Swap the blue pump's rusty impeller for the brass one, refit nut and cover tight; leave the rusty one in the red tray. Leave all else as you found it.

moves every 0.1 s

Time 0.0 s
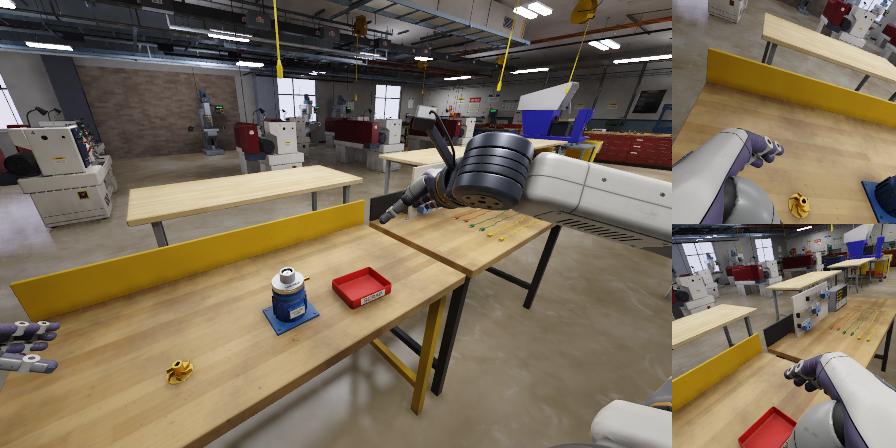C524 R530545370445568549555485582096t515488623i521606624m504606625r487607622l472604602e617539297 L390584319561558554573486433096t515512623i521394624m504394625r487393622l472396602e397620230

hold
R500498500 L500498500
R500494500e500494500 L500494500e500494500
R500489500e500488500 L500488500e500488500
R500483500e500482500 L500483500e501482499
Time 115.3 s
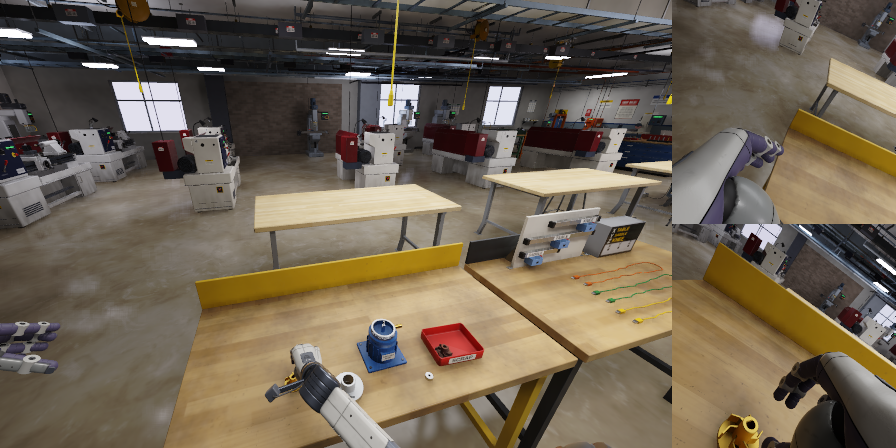C524 R470679382482594530476466591035t515522624i524572625m506573625r490541566l478539560e547645289 L390584319560559554573486433096t515512623i521394624m504394625r487393622l472396602e397620230

R484516512472531492500t501507499i500497500m500497500l500500499e455476554
R488518510474535492500t500499500i500501500m500501500l500500501e452471552
R494519506482535493500i500500501m500500501e454474535
R499518501492528496500e465484515
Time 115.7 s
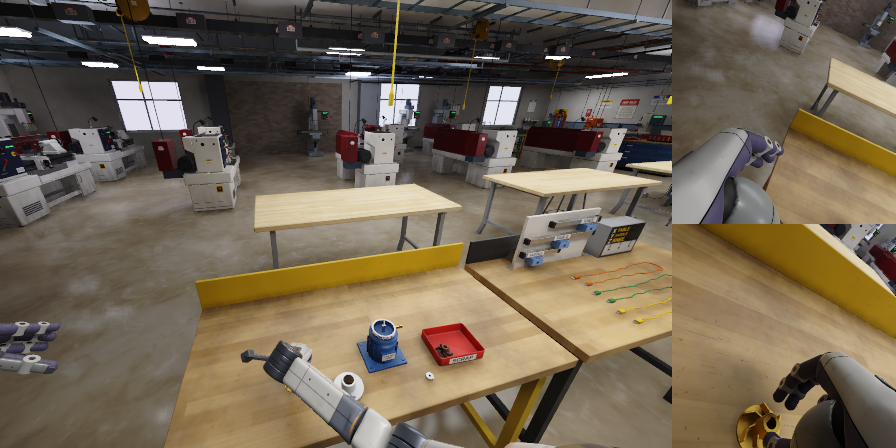C525 R467686384499600502518498598031t515525624i524571625m506571625r490541566l478539560e529635306 L390585319560559554573486433096t515512623i521394624m504394625r487393622l472396602e398620230

R500513499498518498500i500499500m500499500
R501508499500509500500
hold
hold
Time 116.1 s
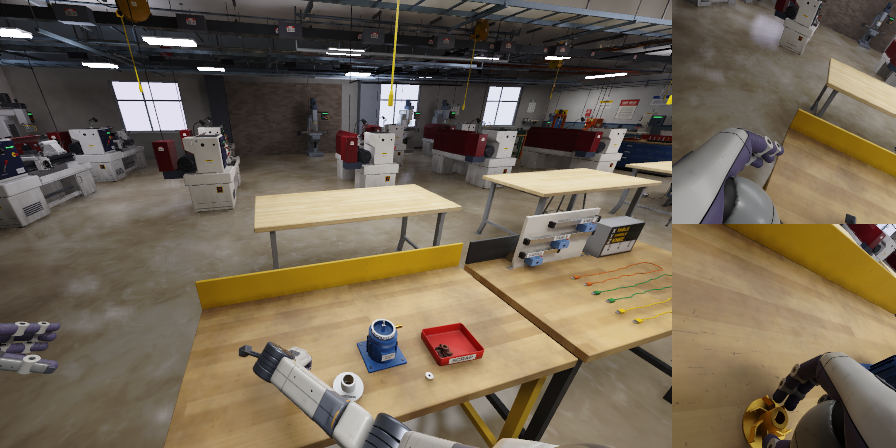C524 R467690384500600500535500594031t515524624i524570625m506570625r490541566l478539560e523633308 L390585319560558554573486433096t515512623i521394624m504394625r487393622l472396602e397620230

hold
hold
Rt500504500i500495500m500496500
hold
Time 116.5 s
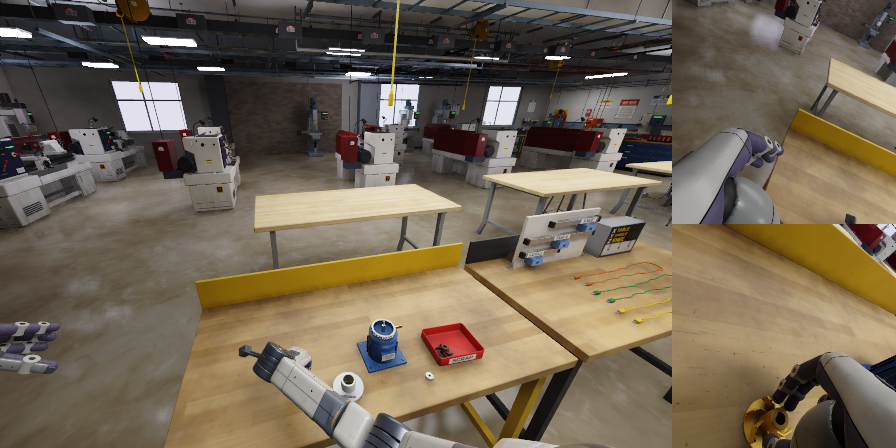C524 R466690384500600500534500594028t515525624i524568625m506568625r490541566l478539560e523633308 L390585319561558554573486433096t515512623i521394624m504394625r487393622l472396602e397620230

Rt500504500i500495500m500496500
Rt500503500i500495500m500496500
Rt500503500i500495500m500496500
Rt500503500i500495500m500496500
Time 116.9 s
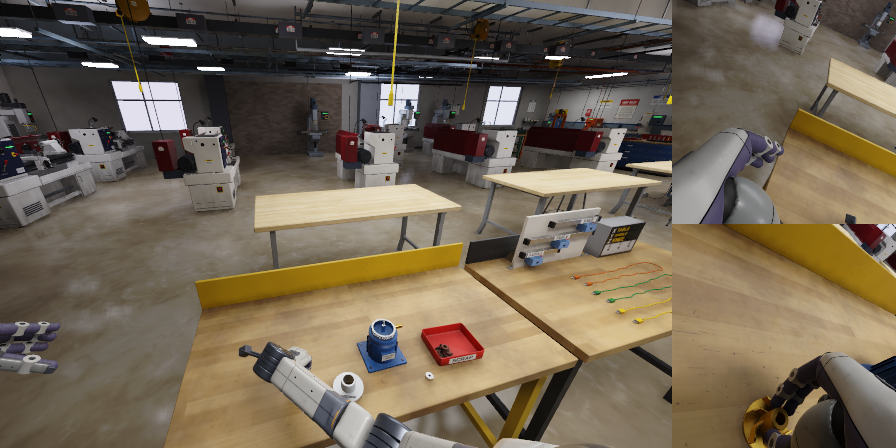C524 R466690384500600500534500594019t515529624i524562625m506564625r490541566l478539560e523633308 L390585319561558554573486433096t515512623i521394624m504394625r487393622l472396602e397620230

Rt500504500i500495500m500495500
Rt500499500i500499500
Ri500500499m500495500
Rm500498500
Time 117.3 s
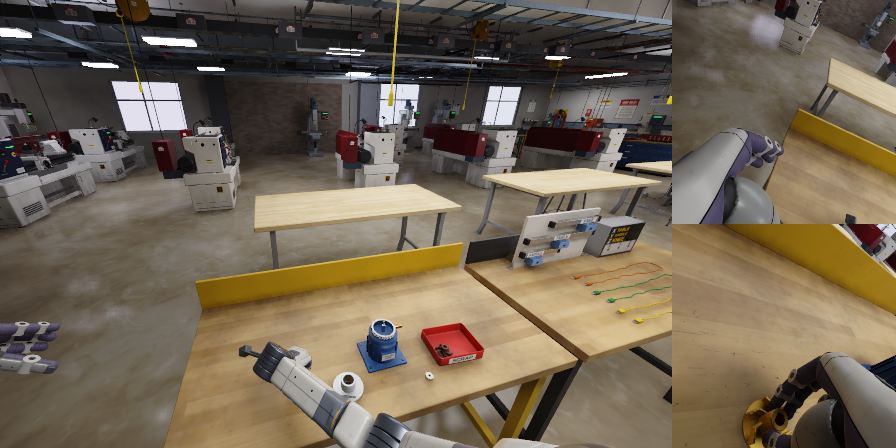C524 R466690384500600500534500594017t515528624i524561625m506559625r490541566l478539560e523633308 L390585319561558554573486433096t515512623i521394624m504394625r487393622l472396602e397620230

Rt501510498i499494499m500498499l501500499
Rt501517496i498491498m500496497r500500497l501500497
Rt501512497i499493498m500498498
Rt501512497i499492498m500496498r500500497l501500497
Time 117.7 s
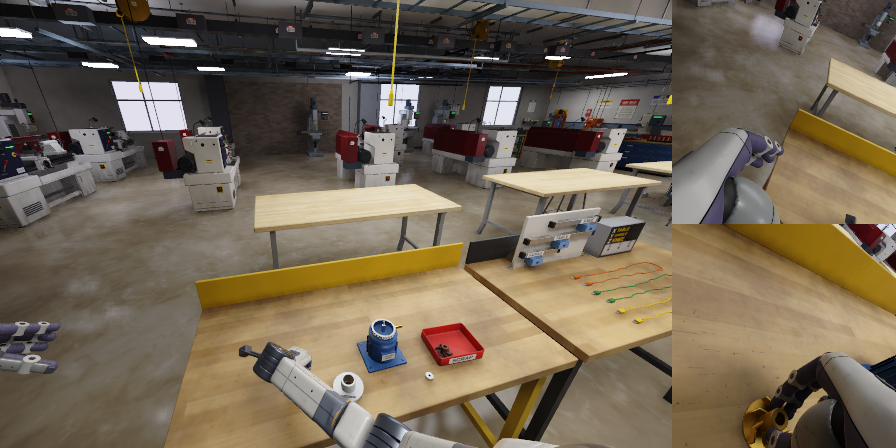C524 R467690384500600500534500594014t515530624i524560626m506559625r490541563l479539558e523633308 L390585319561558554573486433096t515512623i521394624m504394625r487393622l472396602e397620230

R500500500500499500500t502514496i499491497m500495498r500500497l501500497
R500500500500497500500t502515496m500494498
R500500500500492500500i498491497r500500497l500500498
R500499500500485500500t502516495i498491497r500500497l500500498
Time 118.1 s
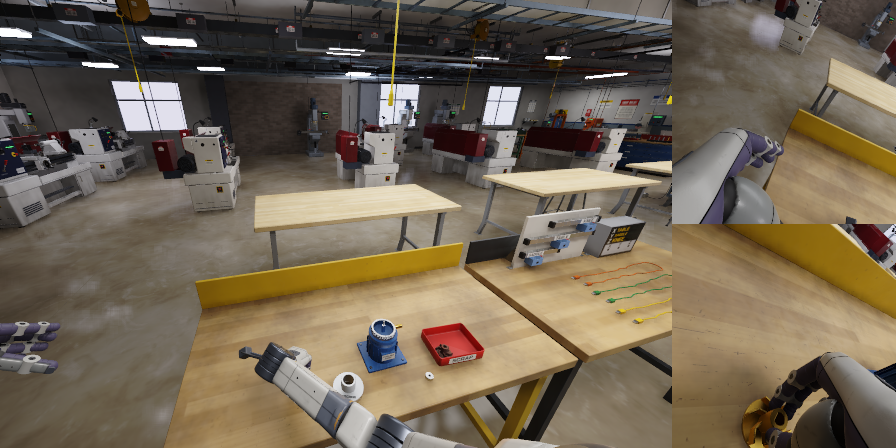C524 R466690384500600500527500596013t515530624i524559626m507558625r491540560l479539555e524634308 L390585319561558554573486433096t515512623i521394624m504394625r487393622l472396602e397620230

R500499500500475500500l500500498
R500499500500464500500r499501497l500501498
R501499500500455500500t502517494i498490496m499494497
R501500500500448500500t503519494i498489496m499493497l500501499e545490518
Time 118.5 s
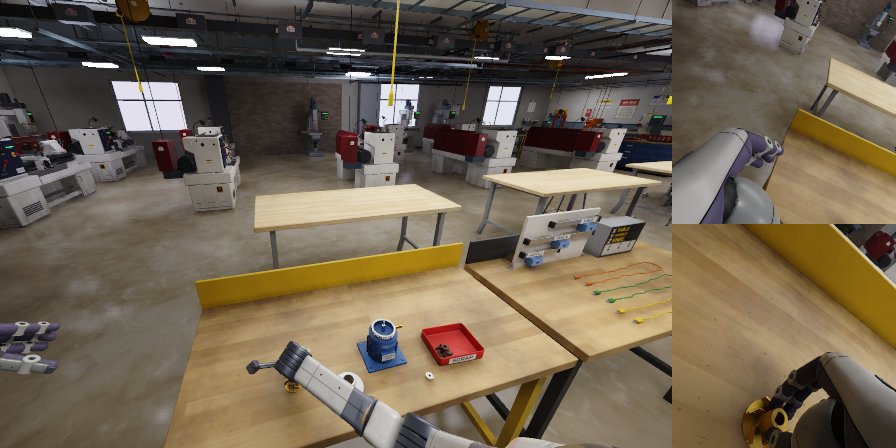C524 R466690384501600500477500597013t515531624i524560626m506558625r490541557l479540552e537635309 L390585319561558554573486433096t515512623i521394624m504394625r487393622l472396602e397620230

R500500500500451500500t503521493i497487495m499492496r500501499l500501499
R500500501500463501500
R500500500499479501500r500502499l500501499
R500500500m500493497
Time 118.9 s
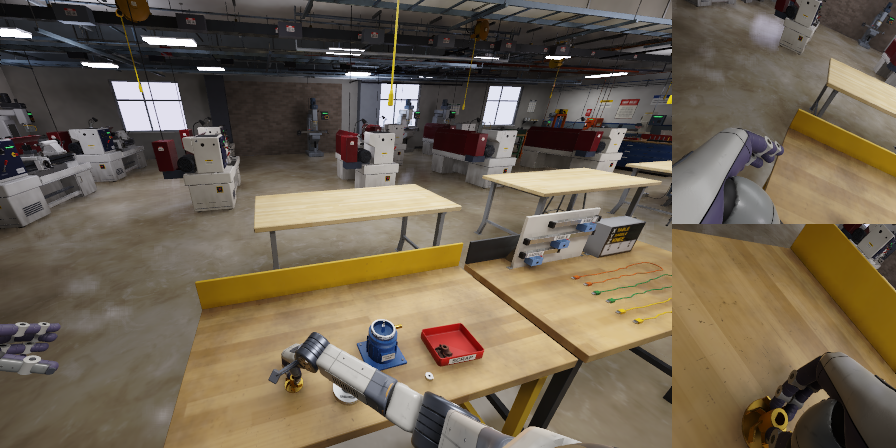C524 R466690384500600500437500577013t515531624i523560626m506558624r490543556l478541551e547630316 L390585319561558554573486433096t515512623i521394624m504394625r487393622l472396602e397620230

R499500500500497500500
R500500500
hold
hold
hold
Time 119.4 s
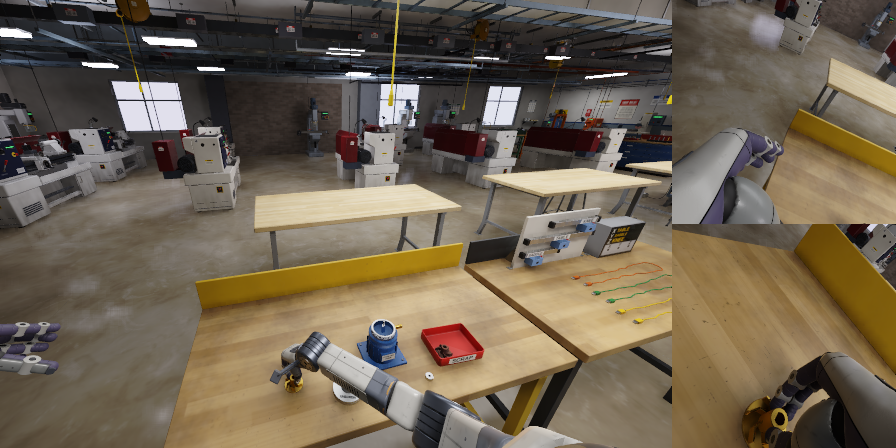C524 R466690384500600500436500577013t515531624i523560626m506558625r490543556l478541551e548630316 L390585319561558554573486433096t515512623i521394624m504394625r487393622l472396602e397620230

Rt501511497i499493498m500497499
R500500500500501500500t500501500i500499500m500499500
R500500500500502500500t500498500i500502500m500502500
R500501500500505500500t500496500i500504500m500504500
R500501500500511500500t500493500i500510500m500510500r500499502l500499501
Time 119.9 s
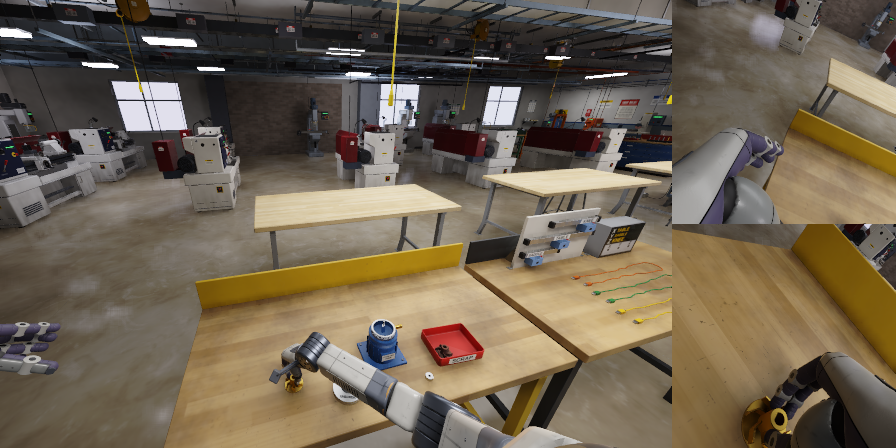C524 R467690384500600500438500579018t515528624i524562626m506560625r490543556l478541551e548630316 L390585319561558554573486433096t515512623i521394624m504394625r487393622l472396602e397620230

R499500500500519500500t500493500i500509500m500510500r500497503l501497503
R499500499500531500500t500497500i500505499m500507500r500499505l501498505
R499500500500541500500m500502500r500499503l501499503
R500500500500549500500t500502500r500500502l500500502e458508485
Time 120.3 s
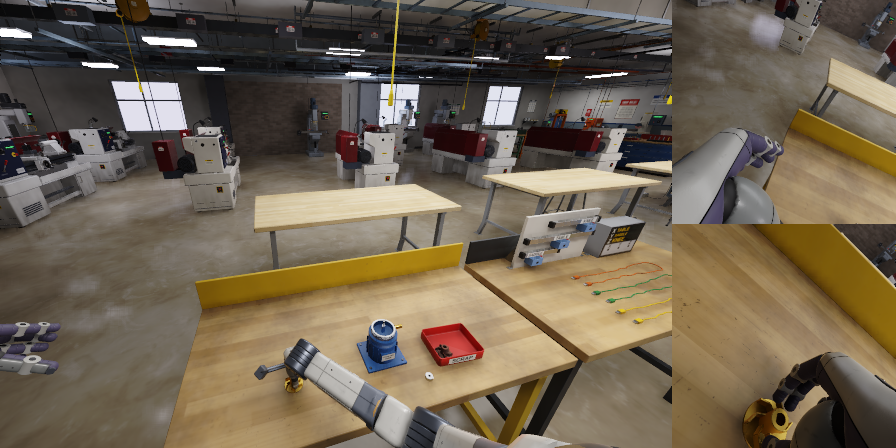C524 R466690384500600500472500596031t515523624i524570625m506569625r490541560l479539555e540634310 L390585319560559554573486433096t515512623i521394624m504394625r487393622l472396602e397620230

R500499500500553499500r500501504l500501503
R500499500500544499500t500501500r500500504
R499499500501530499500l501500504
R500500500501514499500l500500502
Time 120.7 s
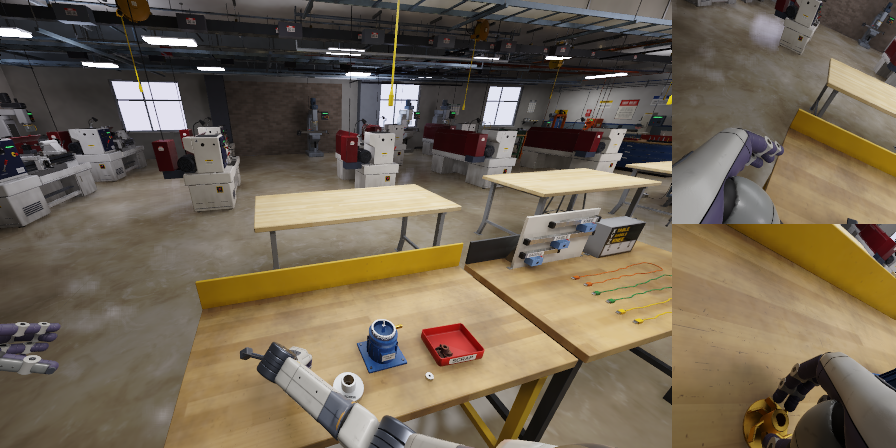C524 R467690384500600500530500595030t515524624i524569625m506569625r490541564l478540558e524634307 L390585319561558554573486433096t515512623i521394624m504394625r487393622l472396602e398620230

R500500499500505500500r500499501
Rr500499501
Rl501500500
Rr500500501
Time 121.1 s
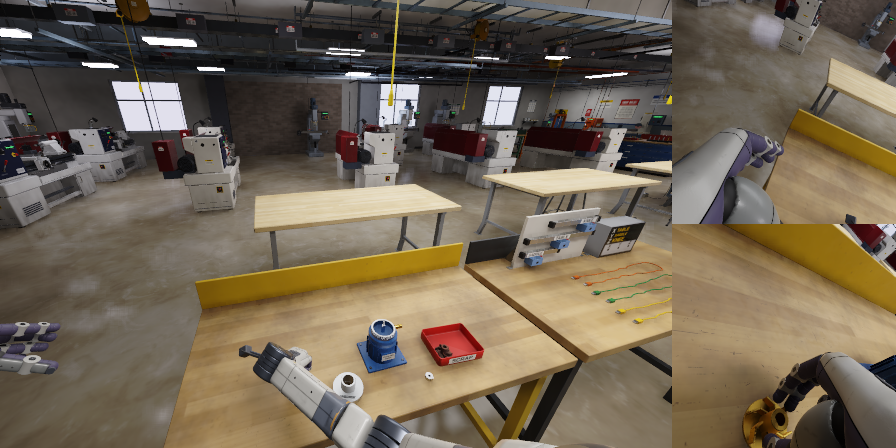C524 R466690384500600500535500594030t515524624i524569625m506569625r490540566l478540559e522634307 L390585319560559554573486433096t515512623i521394624m504394625r487393622l472396602e397620230

Rt500505500i500497500m500496500
hold
Rt500505500i500497500m500496500
Rt500505500i500497500m500496500
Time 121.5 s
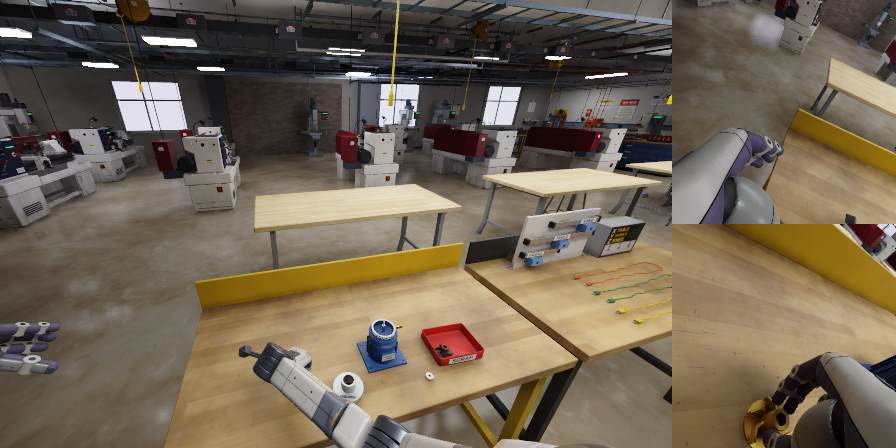C524 R466690384500600500534500594022t515529625i524567625m506565625r490540566l479540559e523634307 L390585319561558554573486433096t515512623i521394624m504394625r487393622l472396602e398620230

Rt500499500i500497500m500496500
Rt500499500i500497501m500496501
Ri500496501m501500500
Ri500496500m500501500
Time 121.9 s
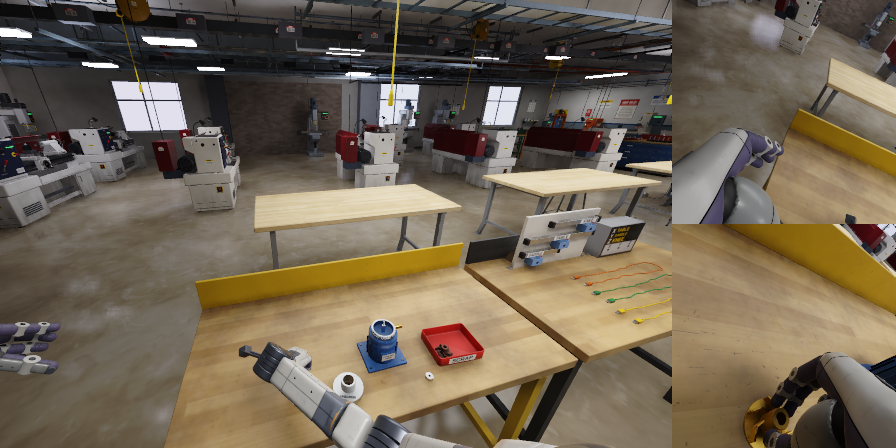C524 R466690384500600500534500594019t515529625i524563626m506562626r490540566l479540559e523634307 L390585319561558554573486433096t515512623i521394624m504394625r487393622l472396602e397620230

Ri500493500
Ri500494500
Rt500505499i499498499m500498499
Rt501511497i499497498m500495498r500500498l500500498
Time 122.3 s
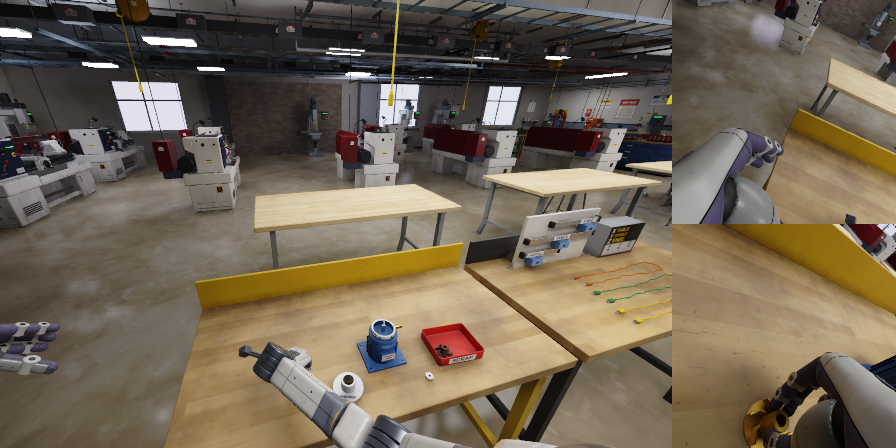C524 R466690384500600500534500594017t515528625i524558626m506563625r490540566l479540559e523634307 L390585319561558554573486433096t515512623i521394624m504394625r487393622l472396602e397620230

Rt501512497r500500497
Ri499495498m500496498l501500497
R500495500500497500500t501511497i499494498m500495498r500500497
R500486500500491500500t501513496i499493497m500494497r500500497l501500498
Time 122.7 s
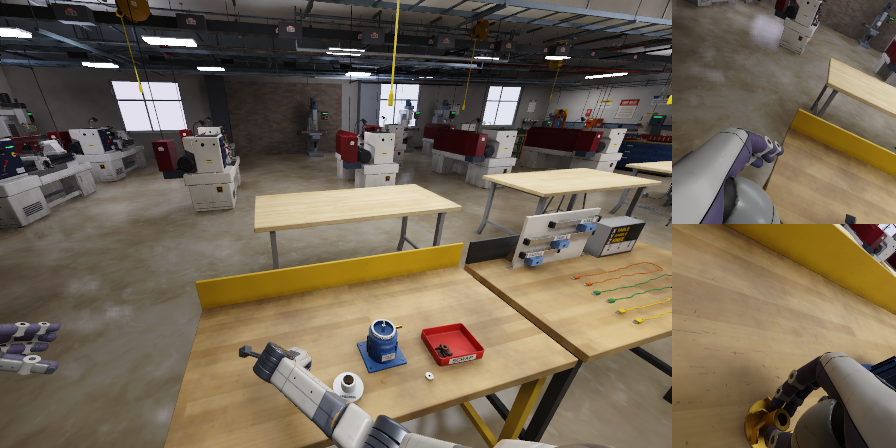C524 R466690384500600500533500594014t515531624i524559625m506561625r490540563l479540557e523634307 L390585319561558554573486433096t515512623i521394624m504394625r487393622l472396602e398620230

R501473502501481500500r500500497l500500498e528502508
R503462502503471501500t501514496m499493498r500500497l500500498e544501512
R512457503510464503500t501516495i498493497m499492497r500500497l500500498
R526459506518463506500t502518494i498492497m499491497l500500498
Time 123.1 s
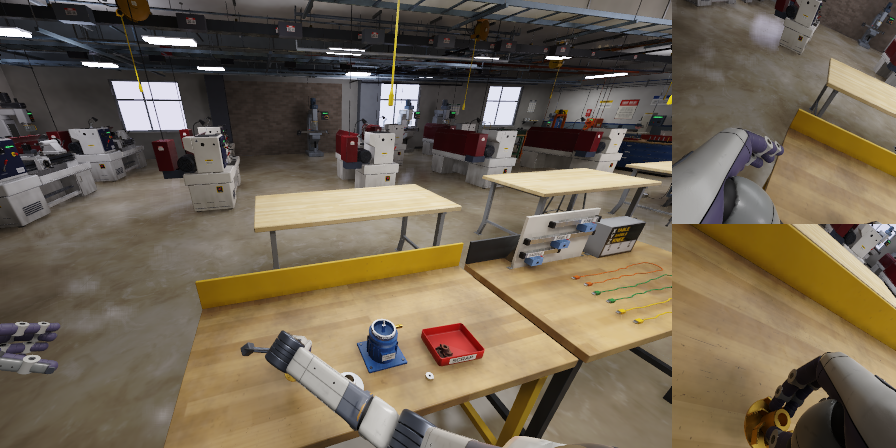C524 R468677385498600505499495600013t515532624i524558625m506561625r491540559l479540554e539634310 L390585319561558554573486433096t515512623i521394624m504394625r487393622l472396602e398620230

R542465510525471507500t502520493i498491497m500490496r500501498l500501498
R555470514528483507500l500501498
R560475517522492504500
R562476521513496499500r499501499l500501499e560477498
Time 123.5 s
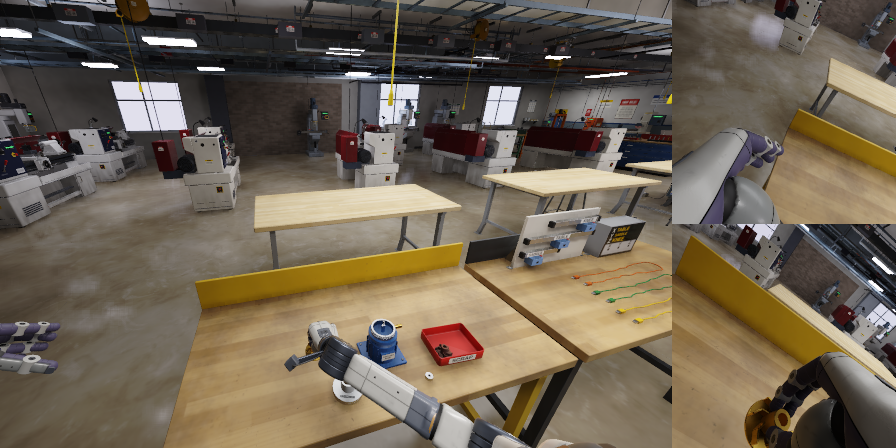C524 R486664391485592535473462589013t515532624i523558625m506561625r491541557l479541552e569633306 L390585319561558554573486433096t515512623i521394624m504394625r487393622l472396602e397620230

R561476523506497495500e553466509
R560477523502498493500e549460512
R559477524495497492500r500501499
R556477524485496491500
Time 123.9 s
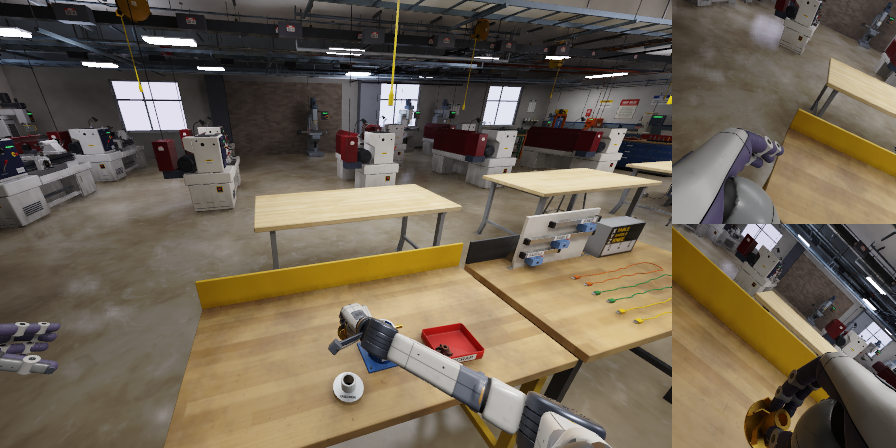C524 R511655400491592538466462586013t515532624i523558625m506561625r490542557l478541551e590617311 L390585319561558554573486433096t515512623i521394624m504394625r487393622l472396602e397620230

R552479523478493491500
R544482520478486492500e516446525
R536485516480479494500e506463518
R530488513484474495500e498476515
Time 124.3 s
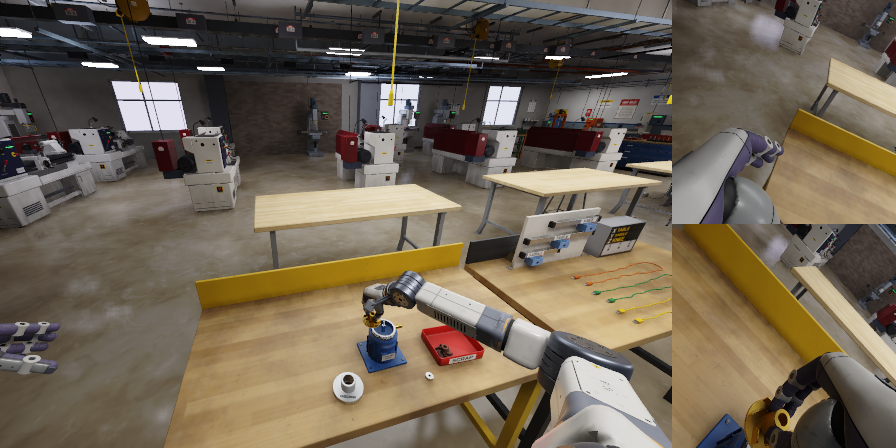C524 R529649408499599510448491585013t515532624i523558625m506561625r490542556l478541551e597596321 L390585319560558554573486433096t515512623i521394624m504394625r487393622l472396602e397620230

R528494512490472497500e493488512
R524501510495473499500e489499510
R513509505498479500500
R504511501499487500500
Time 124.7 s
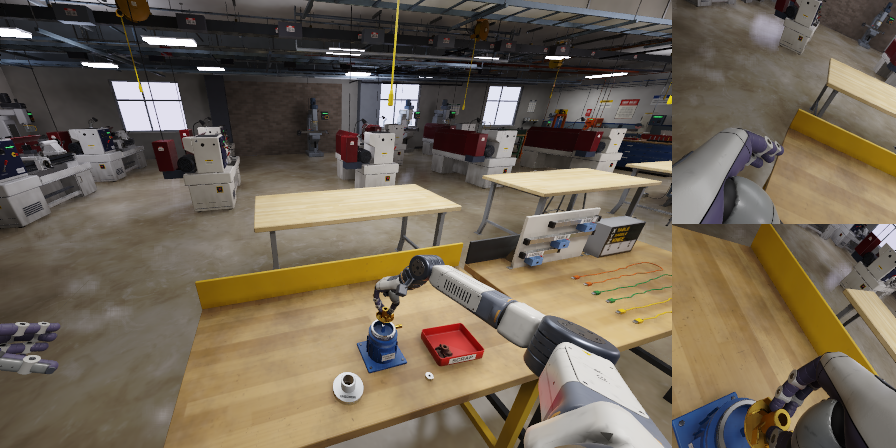C524 R539648412500600500423500563013t515532624i523558625m506561625r490542556l478541551e593594325 L390585319560559554573486433096t515512623i521394624m504394625r487393622l472396602e397620230

R499508499500494500500
Rm499489495r500501499
hold
hold
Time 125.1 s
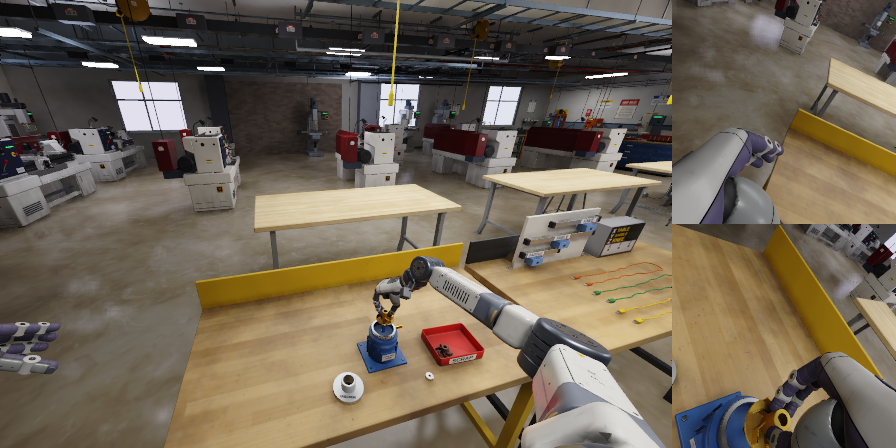C524 R539651412500600500419500559012t515532624i523558625m506561625r490543556l478541551e592595325 L390585319561558554573486433096t515512623i521394624m504394625r487393622l472396602e398620230

hold
R499501499
R498502498500501500500
R498504497500502500500i499492498
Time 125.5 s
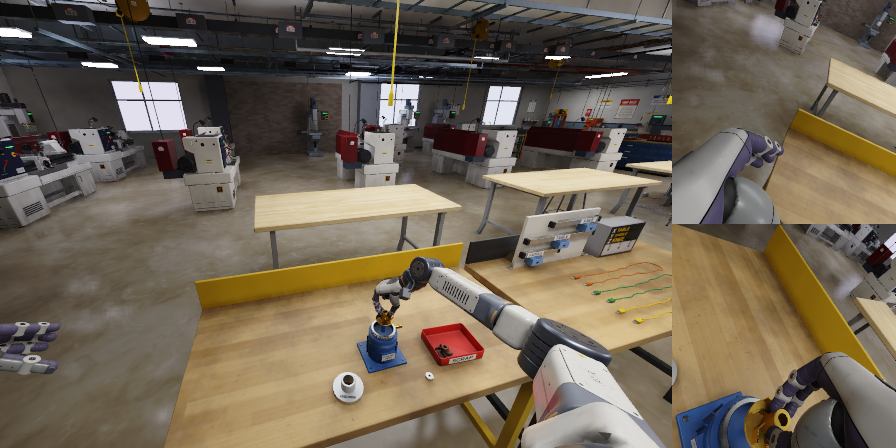C524 R538651411500600500420500559012t515532624i523558625m506561625r490543556l478541551e592595325 L390585319561559554573486433096t515512623i521394624m504394625r487393622l472396602e397620230

R499505498
R500505499
R500505500
R500505500
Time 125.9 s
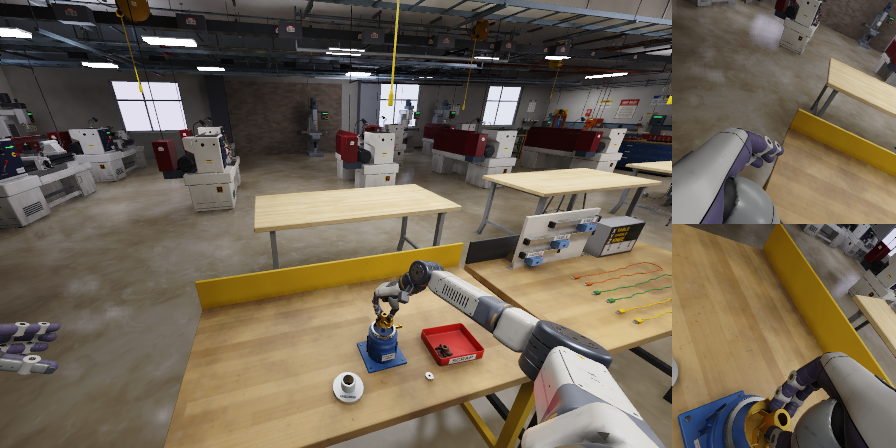C524 R538653411500600500420500561012t515532624i524558625m506561625r490543556l478541551e592596325 L390585319561558554573486433096t515512623i521394624m504394625r487393622l472396602e397620230

R500506500
R500505500
R500505500
R500505500
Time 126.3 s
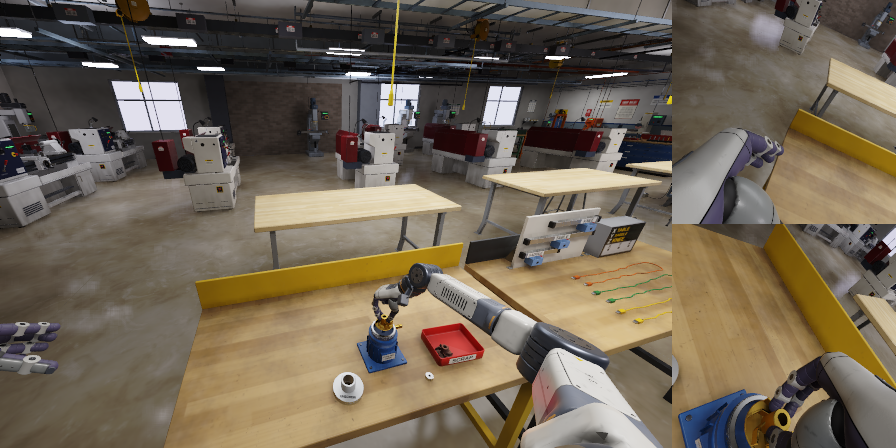C524 R538656411500600500420500561012t515532624i524558625m506561625r490543556l478541551e592597325 L390585319561558554573486433096t515512623i521394624m504394625r487393622l472396602e397620230

R500506500
R500506500
R500505500
R500505499
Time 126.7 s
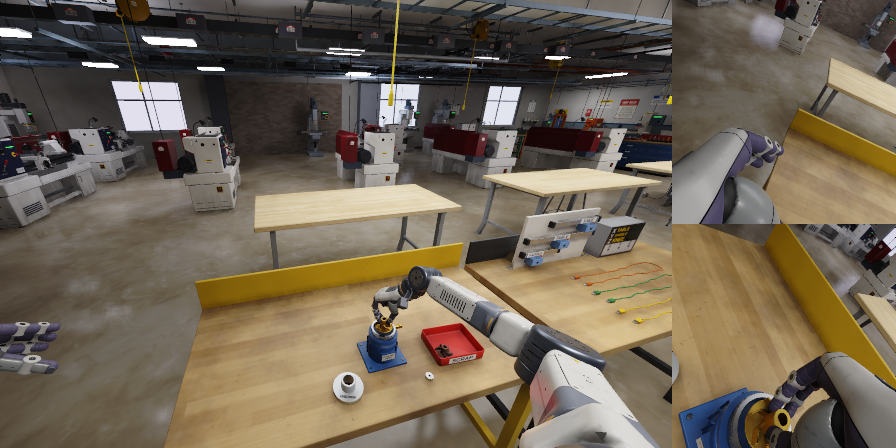C524 R538658411500600500420500561012t515532624i524558625m506561625r490543556l478541551e591598324 L390585319561558554573486433096t515512623i521394624m504394625r487393622l472396602e397620230

R500505499
R500506500t501519494i498492497m500489494
R500506500
R500505500
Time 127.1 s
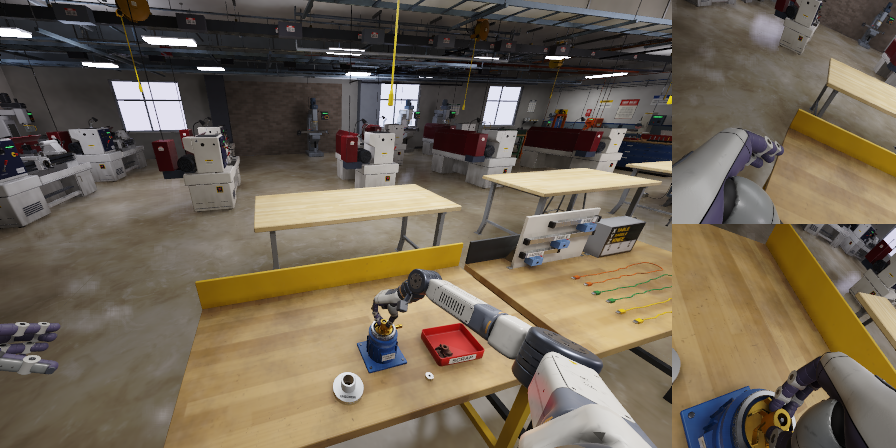C524 R538661411500600500420500561012t515532624i524558625m506560624r490543556l478541551e590600324 L390585319561558554573486433096t515512623i521394624m504394625r487393622l472396602e397620230

R500505500
R500505500
R500505500
R500505500
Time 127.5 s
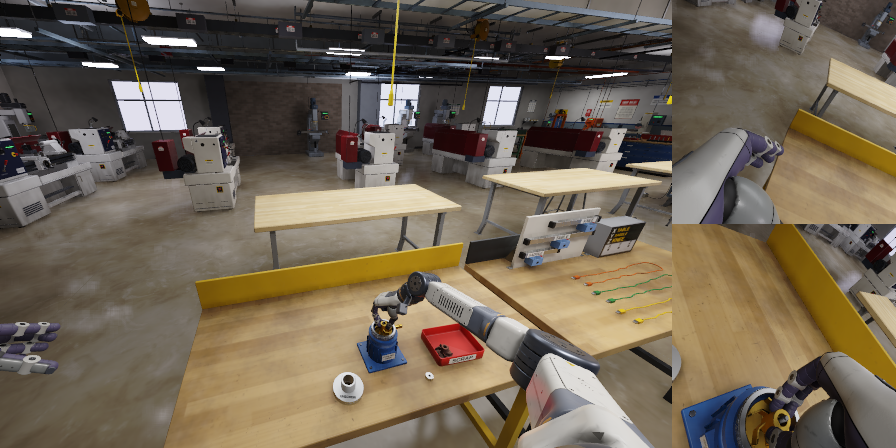C524 R538663411500600500420500561013t515532624i524558625m507560624r490543556l478541551e589601324 L390585319561558554573486433096t515512623i521394624m504394625r487393622l472396602e397620230

R500505500
R500504500
hold
hold
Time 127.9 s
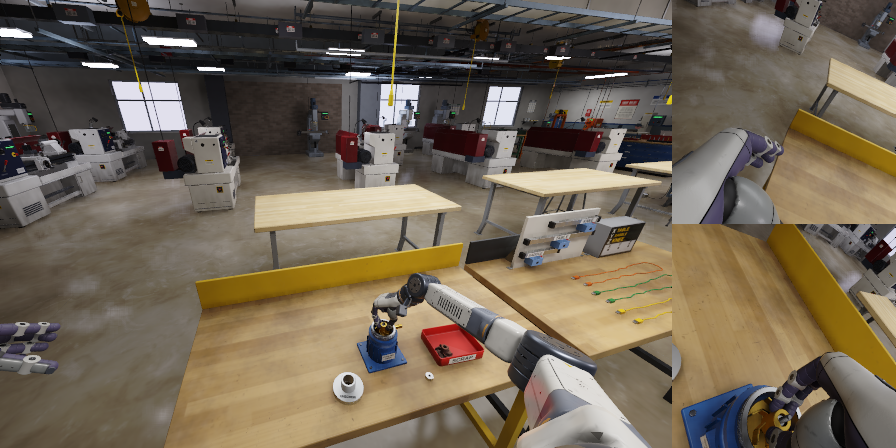C524 R538664411500600500420500561012t515532624i524558625m507560624r490543556l478541551e589601325 L390585319561558554573486433096t515512623i521394624m504394625r487393622l472396602e397620230

hold
Rt501513496i499496498m499493497
Rt500503499i500499499m500498499
Rt500498500i500502500m500501500
R500500500t500496500i500503500m500503500
R500492500500502500500t500494500i500509500m500507500r500500501l500500501
R503482498500505500500t500490500i500513500m500512500r500498504
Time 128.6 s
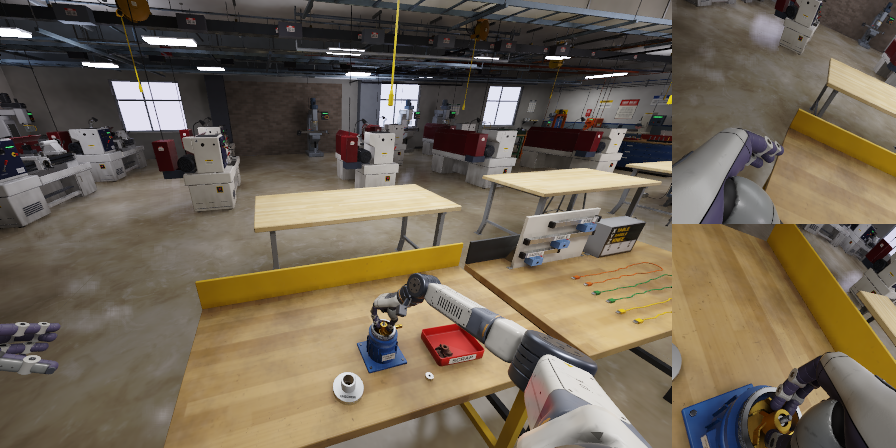C524 R538664411500600500421500561018t515528624i524561625m506563624r490543556l478541551e589601324 L390585319561558554573486433096t515512623i521394624m504394625r487393622l472396602e397620230

R512471492502510500500t500493500m500508501r500499504l500498505
R520468484505514500500i500505500r500498507l500499503
R523477480507513500500r500499505l501497504e542451482
R522490480507510501500r500500504l501498503e533447486
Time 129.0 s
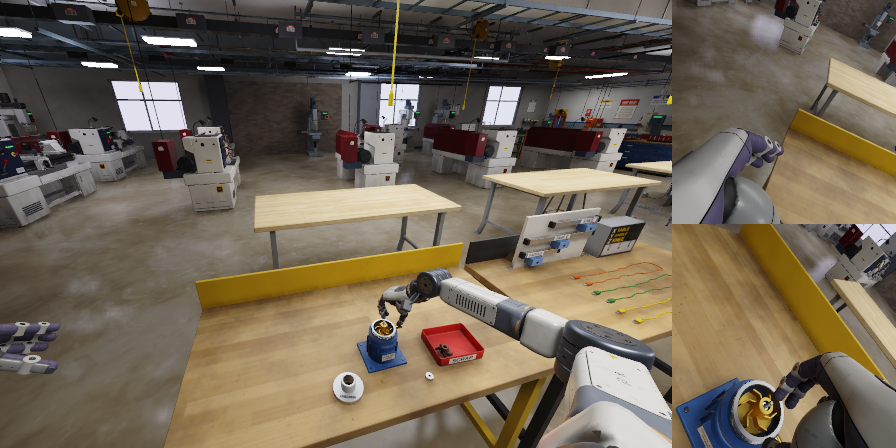C524 R545653406501600506432496573036t515521624i524572625m506572625r490540563l478540555e603587319 L390585319561558554573486433096t515512623i521394624m504394625r487393622l472396602e397620230

R521499482507508501500r500500502
R521501484507507500500t500501500r500500502
R521501483507507500500l500501501
R520501483506506500500
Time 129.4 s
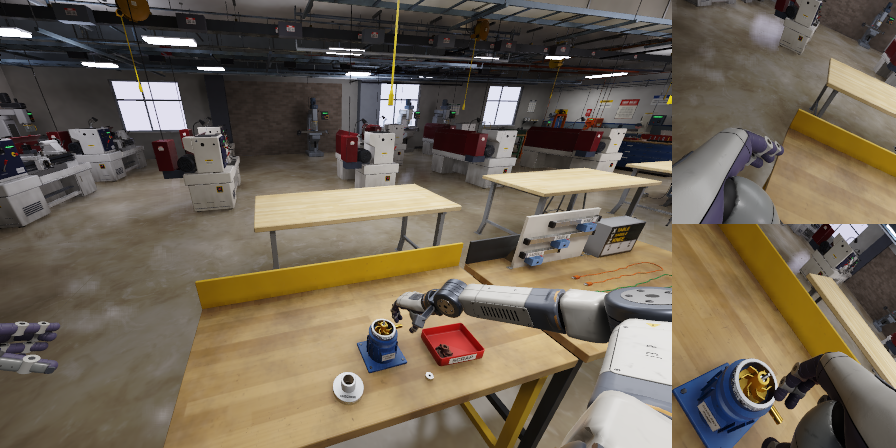C525 R553652400502599516440488579036t515521624i524572625m506572625r490540565l479538558e610568315 L390585319561558554573486433096t515512623i521394624m504394625r487393622l472396602e397620230

R518501482504504500500l500501501
R518501484503502500500l500500501
R519501485503502500500
R520501484503503499500
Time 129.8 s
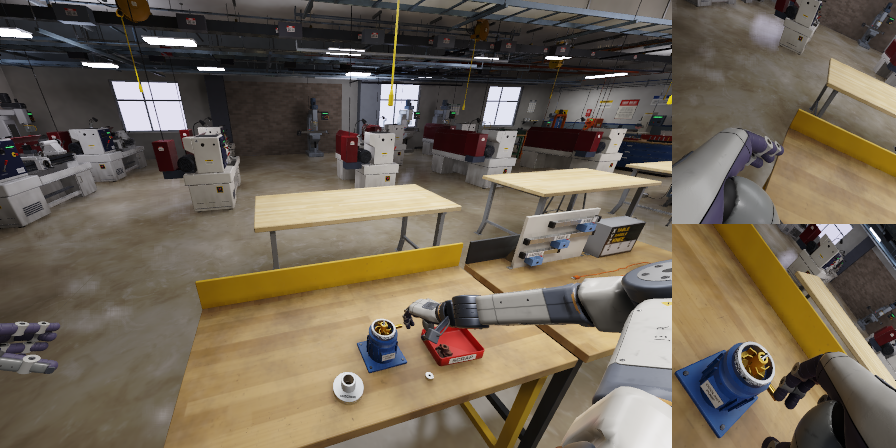C524 R561653394503598521442484580036t515521624i524572625m506572625r490540566l478539559e612557313 L390585319561558554573486433096t515512623i521394624m504394625r487393622l472396602e397620230

R521507483503503499500
R525523480501503499500e506504492
R525539480500503499500e504514497
R518551486499503500500
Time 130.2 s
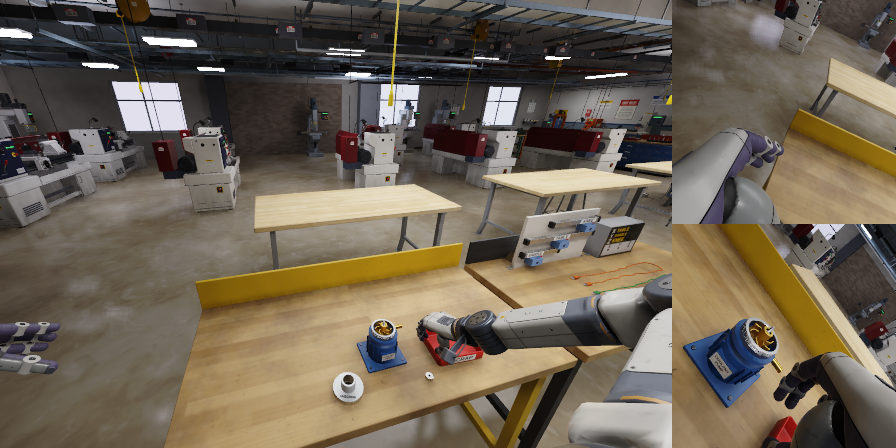C524 R570660387505597523446483582036t515521624i524572625m506572625r490540566l478539559e615559310 L390585319561558554573486433096t515512623i521394624m504394625r487393622l472396602e397620230

R507554495500503501500
R502545499
R500533499
R500516499
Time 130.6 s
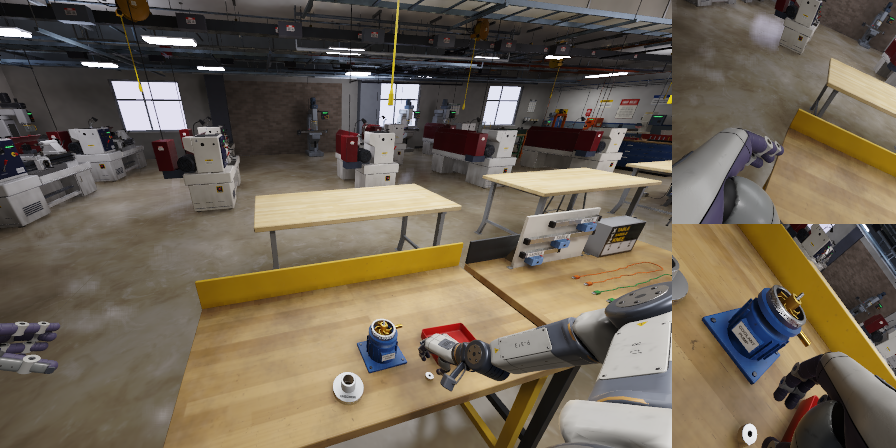C525 R572678385505597523448483584036t515521624i524572625m506572625r490540566l478539559e611569314 L390585319561559554573486433096t515512623i521394624m504394625r487393622l472396602e397620230

R500506498
hold
hold
hold
